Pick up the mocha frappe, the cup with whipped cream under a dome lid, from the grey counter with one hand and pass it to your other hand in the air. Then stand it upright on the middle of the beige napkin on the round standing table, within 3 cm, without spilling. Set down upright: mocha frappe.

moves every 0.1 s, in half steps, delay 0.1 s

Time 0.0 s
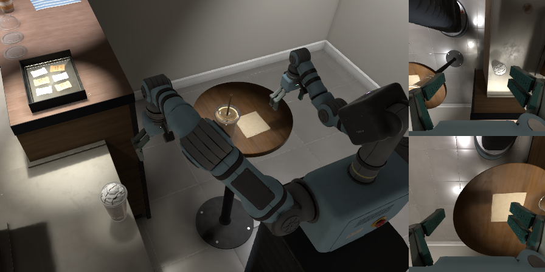C549 R595758523500600500409500458120e619719471 L476708420500600500409500458120e505641368

hold
R500504500 L500504500
R500518500e500518500 L500518500e500518500
R500534500e500536500 L500534500e500536500
R500548500e500550500 L501548498e501548498
R500550500e500550500 L500550500e501548498
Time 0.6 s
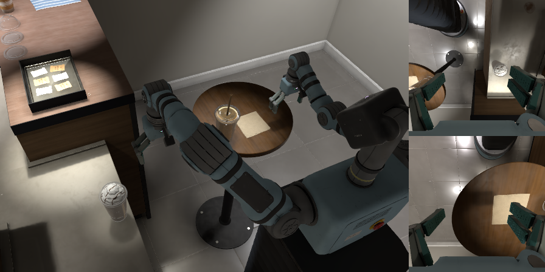C549 R595765523500600500409500458120e619725471 L476716420500600500409500458120e504647368

R500544500e500544500 L500544500e500544500
R500534500e500538500 L500534500e502540501
R500520500e499526502 L502518501e504528501
R501506498 L502506499
hold
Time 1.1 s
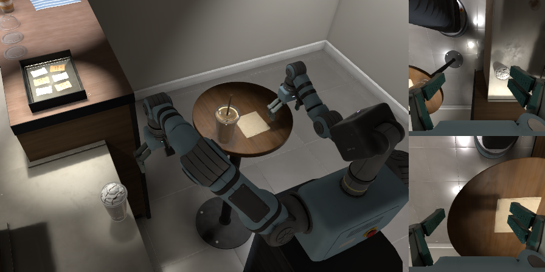C549 R595773523500600500409500458120e618734471 L476723420500600500409500458120e505656368

hold
hold
L498504499
L488514497502498499500
L477528493507494498500
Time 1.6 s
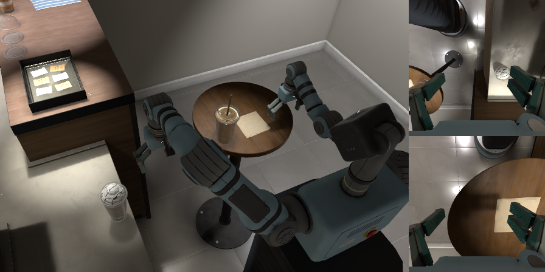C549 R595773523500600500409500458120e618733471 L475724420501600501409501458120e504656367

R500500500 L464548489509490496500
L452566486511488497500
L446582484513488498500
L446590484515488500500
L450596485514488502500
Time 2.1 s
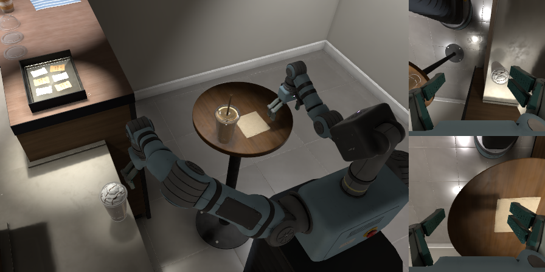C549 R595773523500600500409500458120e619733471 L463742416504599512414510450120e491670359

L452598486513488504500
L456600485515488506500
L460602486516488509500
L464602487518490511500
L464602487519490514500
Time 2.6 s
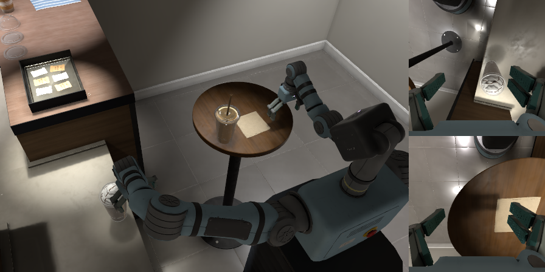C549 R595773523500600500409500458120e619733471 L451769412499597526419514443120e482691350

L466604488522490517500
L470604489526490518500
L474598490529492521500
L477586493531494524500
L480572496532494526500
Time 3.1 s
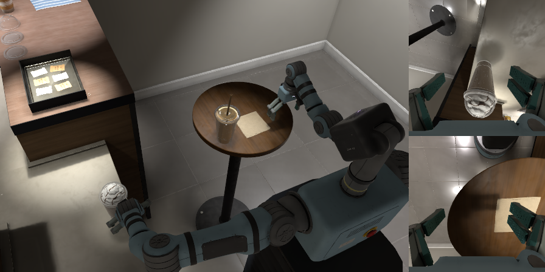C549 R595773523500600500409500458120e619733471 L444795409483586547420516442120e483717337

L484556497532494526500
L488540497532496526500
L490530497532496526500
L492520498530498525500
L496512499530498525500
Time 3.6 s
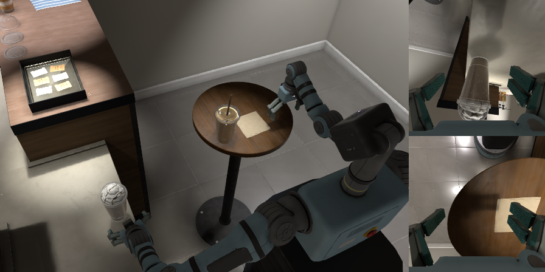C549 R595773523500600500409500458120e619733471 L441805409464564568418514444120e490735328

L494506498532498526500
L496502501530498525500
L495500503530498527500
L496498507530498525500
L495498509529496523500
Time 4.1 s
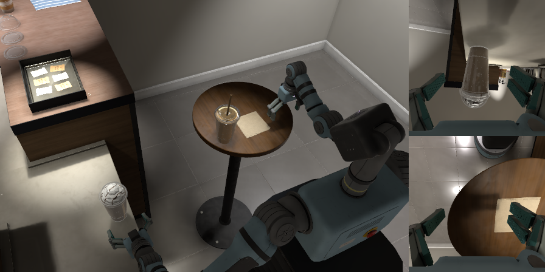C549 R595773523500600500409500458120e619733471 L440805409452534581416509447120e501751326

L495498511524496519500
L493498510519496514500
L493500510512496510500
L496502505507496504500
L499500502
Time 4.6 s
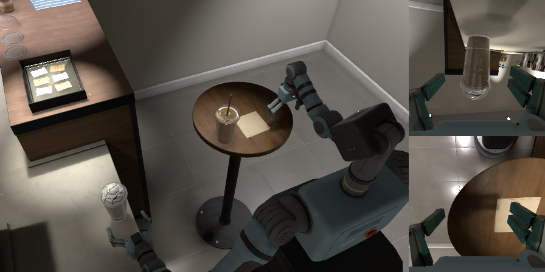C549 R595773523500600500409500458120e619733471 L439805412447516583416508446120e506761331

hold
hold
L492502512
L481502528
L473502542
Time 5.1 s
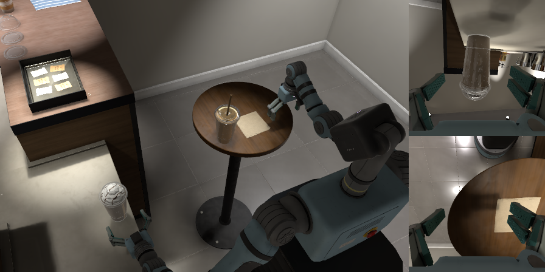C549 R595773523500600500409500458120e618733471 L437805415447515583417508445120e506763335

L466504553
L462504558
L461500555
L468500547
L477500537498498499484
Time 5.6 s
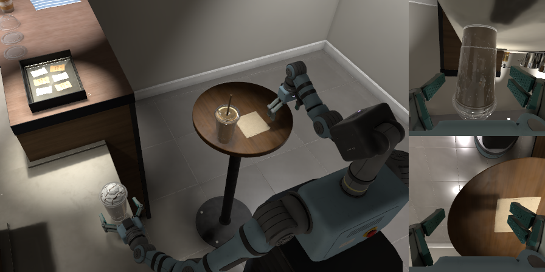C549 R595773523500600500409500458120e618733471 L428806428447515584416508446120e503767353

L482500526
L489500518498500499474
L493500508
L496498505
L498498501
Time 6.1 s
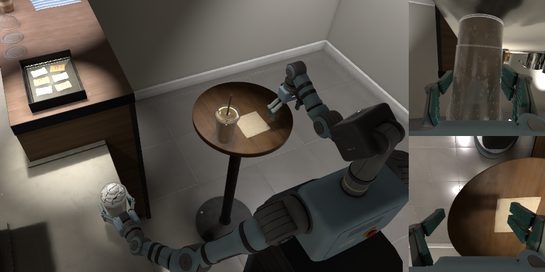C549 R595773523500600500409500458120e618733471 L425806433447515583417508446091e502766361

hold
hold
L500500500500498500492
hold
L502500501500500500500
hold
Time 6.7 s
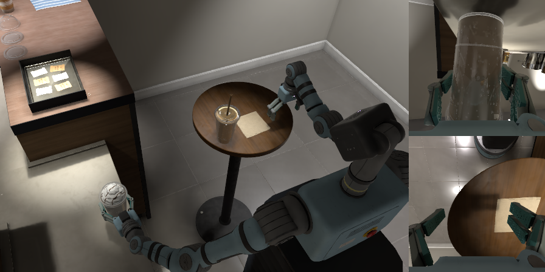C549 R595773523500600500409500458120e619733471 L425806433446515583417508445084e502767361

hold
L498500499500500500491
hold
hold
L500500500
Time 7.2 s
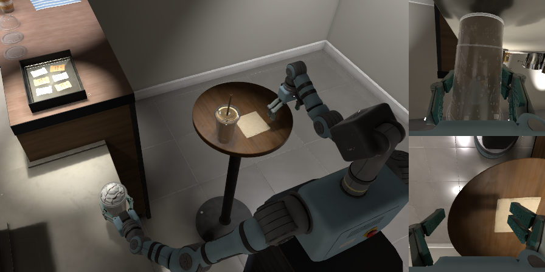C549 R595773523500600500409500458120e619733471 L425806433447515583417508445079e502766361

hold
hold
hold
R498500499499506504500 L500494500
R496498499496510507500 L500488500
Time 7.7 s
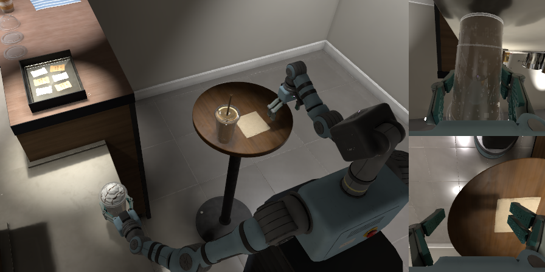C549 R594773523499600500408499460120e619733471 L425806433446516583417508445079e502767360

R496494499495516511500 L502474499500502500500
R496490499494522513500 L511462499500506500500
R499490498491526516500 L527444502501512502500
R497490495488528519500 L541430503501518502500
R495490494486528519500 L560426507502526501500
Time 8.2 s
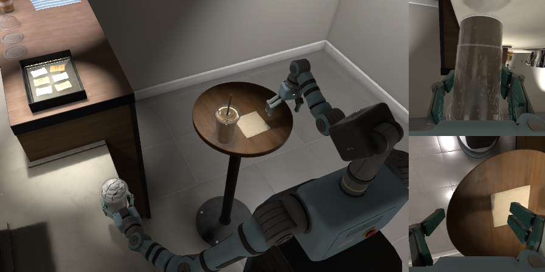C549 R592771523486599494403485480120e622732473 L429796433452517586414508450079e500763348

R495490494486528519500 L576426510502536501500
R495490494484528520500 L588432513504542501500
R496490493484526520500 L590442514504542501500
R496490491482526520500 L592448514502540501500
R499492489480526517500 L594452515500542500500
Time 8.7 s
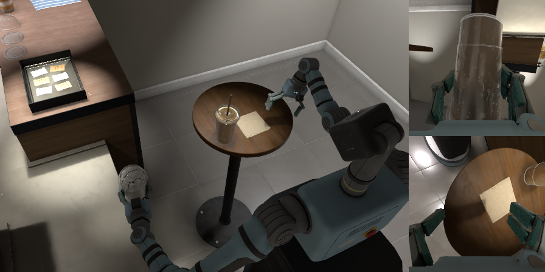C549 R590769521467593486406468508120e628733474 L451780436482516597402508481079e495750335

R501492490480524519500 L594454515502542501500
R500490487480524519500 L596456515502540501500
R500490485478524519500 L597458516502540501500
R503490484476522518500 L601456517502542501500
R504488485476520518500 L601458519500540500500
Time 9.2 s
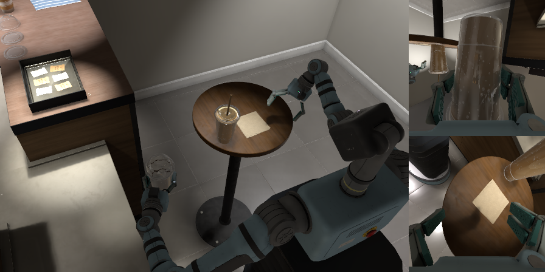C549 R590766518449583478417458536120e634737475 L476770441518516597402508517079e491743333

R505488483476522518500 L604458522499538502500
R505490483474522517500 L604460522502538501500
R506490479472520517500 L606458523502538501500
R507488477472518517500 L603458526502536501500
R505486474472518517500 L602458528500532500500
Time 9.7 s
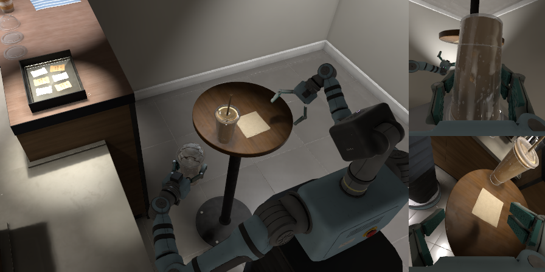C549 R591763513432569473433458561120e642743473 L504760447550516585413508549079e493751340

R506488471470518516500 L600460529500530500500
R505488468468518516500 L601458533502528501500
R504486464469516514500 L598456535502524499500
R502484459469516514500 L598456537502522499500
R498484456467516513500 L595454540502518501500
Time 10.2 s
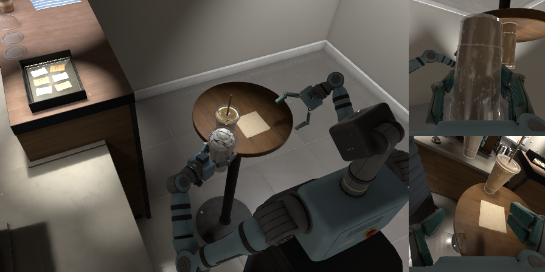C549 R591759504420552470450469581120e651753468 L531750456569516571427508568079e504768363

R493482452467514513500 L592452543500514500500
R488478449468514511500 L589452547501510498500
R483476445468514511500 L587450550502508499500
R478472446467514513500 L575452549
R474468445469516514500 L564454546500498500500
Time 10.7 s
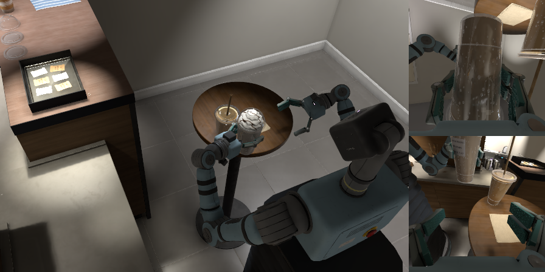C549 R587753491411536471466491594120e658763459 L554739469574516565434507574079e525774393

R473464450473514513500 L551458540500494500500
R475466457477512514500 L539464532501492498500
R480472467482508511500 L527474522
R484478477487506509500 L518482516502496499500
R491488489 L508490507
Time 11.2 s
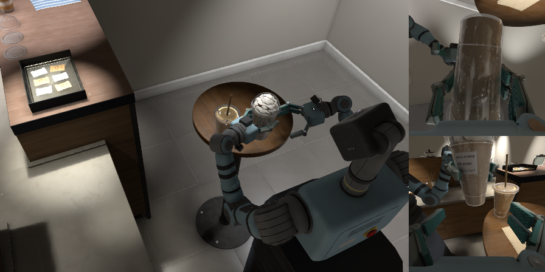C549 R582746482406522476477507597120e660768453 L563732478571516569430508571079e539771405

R497496495499500504500
R501498498 L501496498500500500500
hold
L502496499
hold
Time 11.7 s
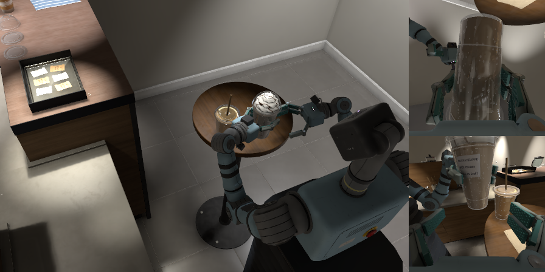C549 R581745481405521476477507597120e660769453 L563732478571515569430508571079e540771406

R501498496
hold
hold
hold
R481500492
R460500488
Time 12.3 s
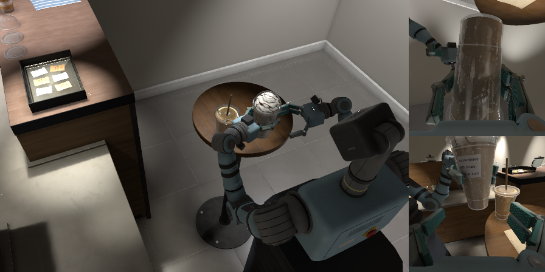C549 R581745481405521476477507597120e658769452 L564732478571515569430508571079e540771406

R438500484
R426498483
R432498482
R446498484501502498471
R464498487
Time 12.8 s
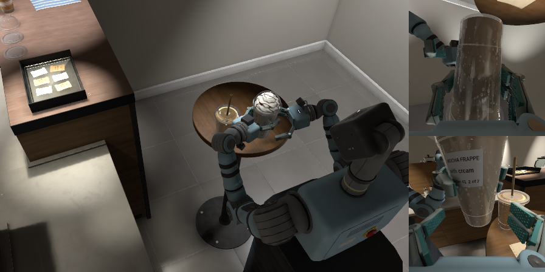C549 R564746477405521475476507597120e638772449 L563732478571515569430508571079e540771406

R478498491500502500461
R487498496
R494498498
hold
hold
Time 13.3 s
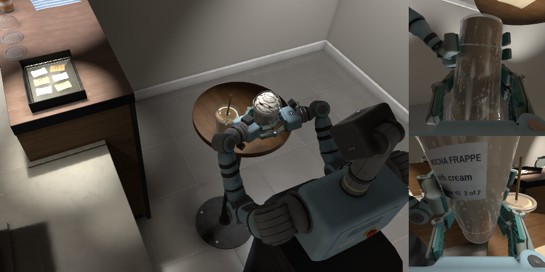C549 R560745476405521476477507597078e634772448 L564732478571515569430508571079e540771406

R501500498500500500492
hold
hold
hold
R501498498502500501493
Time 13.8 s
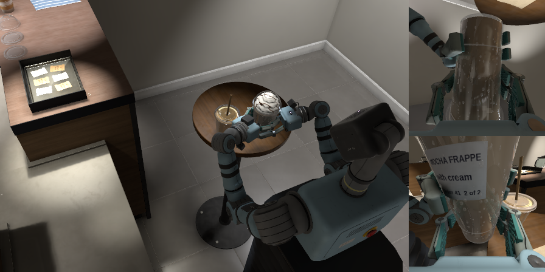C549 R559745476405521476477507597070e634772448 L563732478571515569430508571079e540771406

hold
hold
R501498498500500500500
hold
hold
L501500498500500500540
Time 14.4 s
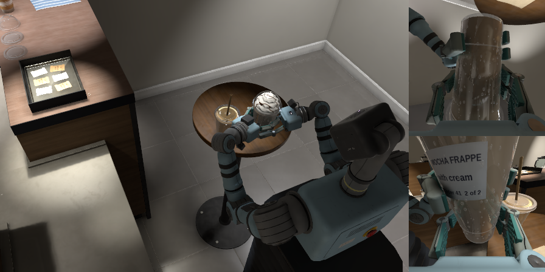C549 R559745476405521476477507597067e634772448 L563732478571515569430508571078e540771406

L501500498500500500540
L501500498498500499539
L501500498
hold
hold
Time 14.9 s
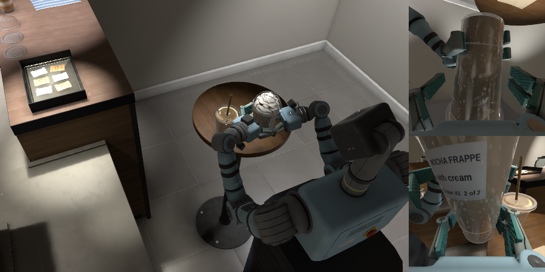C549 R559746476405521476477507597068e634772448 L563732478571516569430508570120e540771406

L493500490
L478498475
L462498460
L445498446
R500500500 L437498438
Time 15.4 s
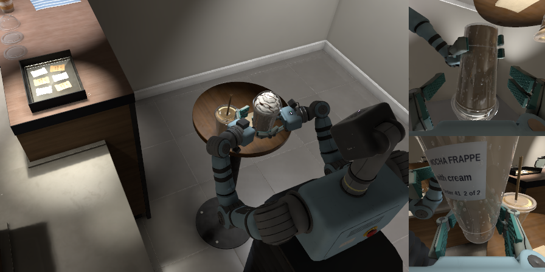C549 R560746476405521476477507597068e634772448 L556732471570516569429508570120e527772398

R502506507 L439498438502502501500
R507512519500502500500 L451498448
R513520533500506500500 L467498463
R517526551500510500500 L483500480
R518532568500514500500 L494500492
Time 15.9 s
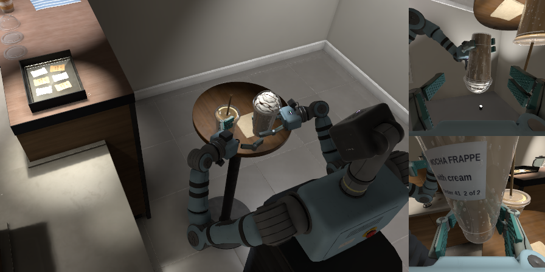C549 R561750483404520479480507598068e638771449 L544731459571516569429507570120e507768381

R515536584501520498500
R507538596501526498500
R499536602502530499500
R495536605503532497500
R491538595503532497500
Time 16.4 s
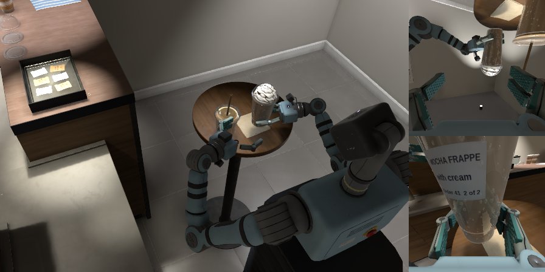C549 R563761508402520499500508600068e640767455 L544732459571516569430508571120e507768380

R488540578502528499500
R491540554502522499500
R495538532501516498500
R498530514501510498500
R501522504
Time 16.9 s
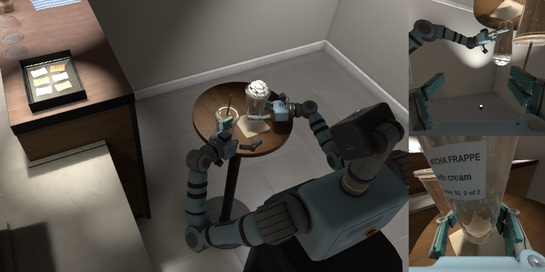C549 R560772522403521515517507598068e636765457 L544732459571516569430508571120e507768380

R500510500
R501502498
hold
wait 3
R501494498 L501498496
L502498494
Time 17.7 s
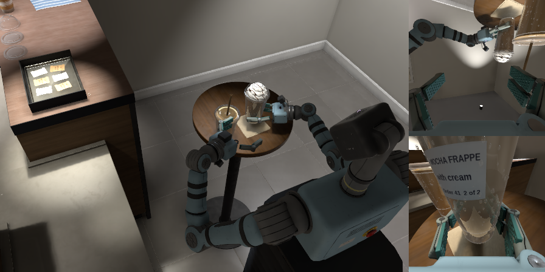C549 R560773522403521515517507598068e636765457 L544732459571516569430508571120e507768380

R501494498
hold
hold
R502506499
R502518499
R501524498
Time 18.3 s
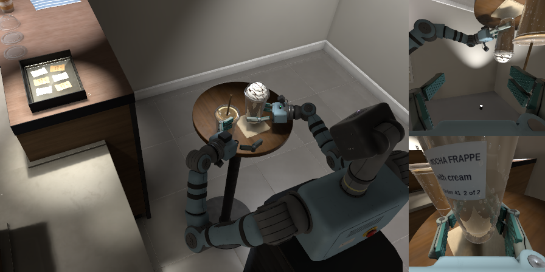C549 R560774522403521515517507598068e636765457 L544731459571516569430508571120e506768380

R501526498
R501520498
R501512498
R501506498
R502504499
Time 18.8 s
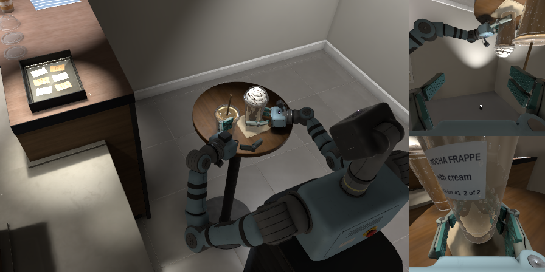C549 R560780522403521515517507598068e636765457 L544731459571516569430508571120e506768380

hold
hold
hold
R501500498502500501540
R501500498502500501540
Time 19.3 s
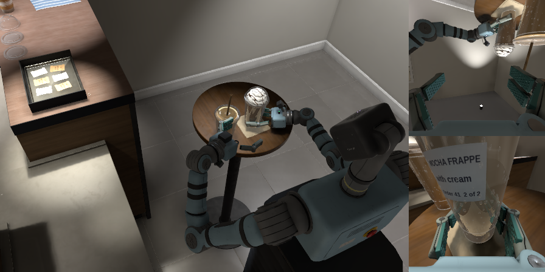C549 R560781522403521515517508598068e636765457 L544731458571516569430507571120e506768380

R501500498500500500540
R500500500500500500535
hold
hold
R502500499
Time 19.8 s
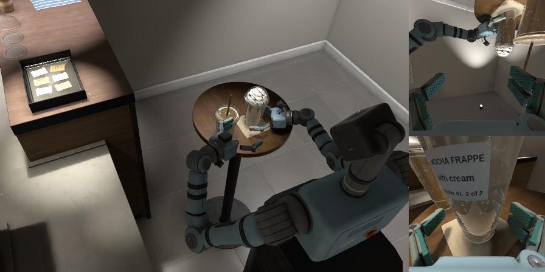C549 R560781522403521515517507598120e636765457 L544731458571516569430507571120e506768380

R516496496
R533494493
R553492490
R568490489
R581484488
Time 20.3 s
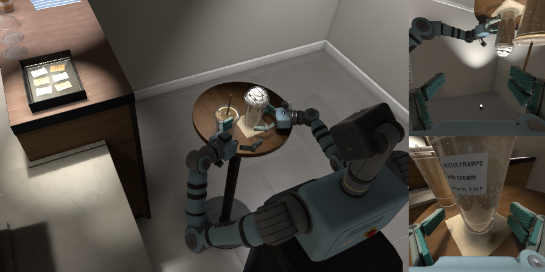C549 R568779521404521516518507598120e644769454 L544731458571516569430508571120e506768380

R581478488
R568478489
R551482490
R531486494
R516492496
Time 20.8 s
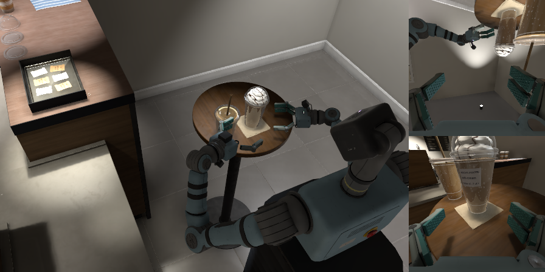C549 R586775518404521516518507598120e659770451 L544731458571516569430507571120e506768380

R506496500
hold
hold
hold
hold
hold
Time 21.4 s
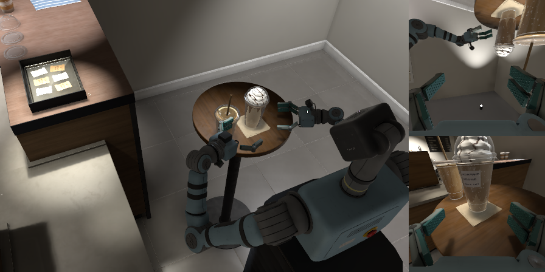C549 R587774518403521515517507598120e660769452 L544731458571516569430507571120e506768380

R500502500
R499504502
hold
R500500500
hold
hold
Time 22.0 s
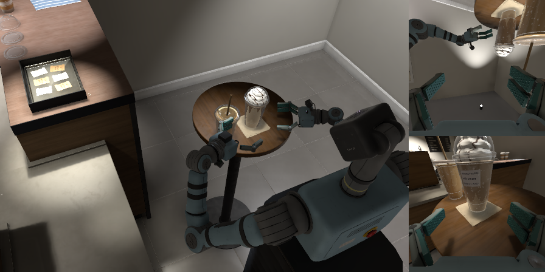C549 R587774518403521515517507598120e659769452 L544731458571516569430507571120e506768380

hold
hold
hold
hold
hold
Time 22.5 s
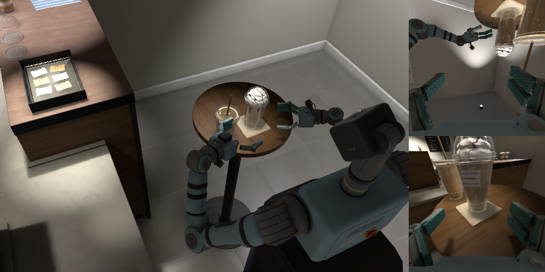C549 R587774518403521515517507598120e659769452 L544731458571516569430507571120e506768380

done
